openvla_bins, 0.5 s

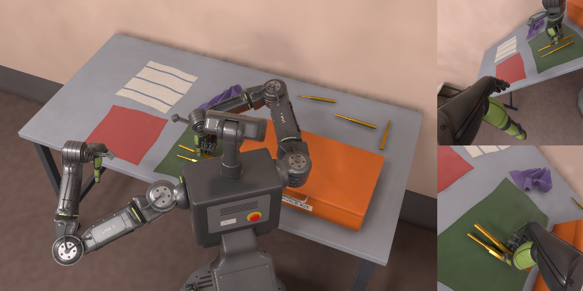R -71 27 2021, -10 87 49, 35 -43 83, 10, tips 16 33 124, 20 59 126, 4 58 126, -12 55 121, -28 55 109. L -405 75 1742, 2 67 74, -12 74 -67, 96, tips 15 12 123, 21 -106 124, 4 -106 125, -13 -107 122, -28 -104 102. Base. Camera 1562, -2 -67 -74

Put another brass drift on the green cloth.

128 138 138 127 125 124 0 128 128 128 128 128 128 128 128 128 128 129 128 128 128 128 128 128 128 128 128 128 255 128 128 128 128 128 128 128 128 128 128 128 128 128 128 128 128 128 128
